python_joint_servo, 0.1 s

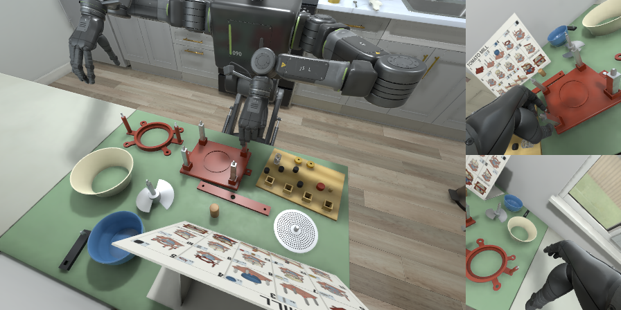R joints 117 89 -82 125 83 -82 37, 413 -374 231, 0 0 -100, 100 -1 0, 96, tips 15 -12 123, 21 106 124, 4 106 125, -13 107 122, -28 104 102. L joints 102 37 -96 135 54 -92 101, 408 92 96, -1 0 -100, -100 -3 1, 17, tips 15 -24 124, 15 -70 126, 6 -42 73, -10 -40 64, -22 -40 58. Torso joints 190. Base. Camera 866 191 562, -62 -19 -76, -32 95 3
right.servo_j([2.046, 1.547, -1.435, 2.183, 1.451, -1.427, 0.647])
right.gripper.move(0.096)
right.move_thumb(0.015, -0.012, 0.123)
right.move_index(0.021, 0.106, 0.124)
right.move_middle(0.004, 0.106, 0.125)
right.move_ring(-0.013, 0.107, 0.122)
right.move_little(-0.028, 0.104, 0.102)
left.servo_j([1.788, 0.651, -1.678, 2.361, 0.934, -1.604, 1.757])
left.gripper.move(0.017)
left.move_thumb(0.015, -0.024, 0.124)
left.move_index(0.015, -0.070, 0.126)
left.move_middle(0.006, -0.042, 0.073)
left.move_ring(-0.010, -0.040, 0.064)
left.move_little(-0.022, -0.040, 0.058)
torso.move(0.190)
base.move(0.000, 0.000, 0.000)

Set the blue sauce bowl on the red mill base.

right.servo_j([2.042, 1.547, -1.438, 2.183, 1.448, -1.423, 0.647])
left.servo_j([1.844, 0.653, -1.645, 2.359, 1.013, -1.612, 1.742])
left.move_thumb(0.015, -0.024, 0.125)
left.move_index(0.015, -0.069, 0.126)
left.move_middle(0.006, -0.043, 0.074)
left.move_ring(-0.010, -0.040, 0.066)
torso.move(0.192)
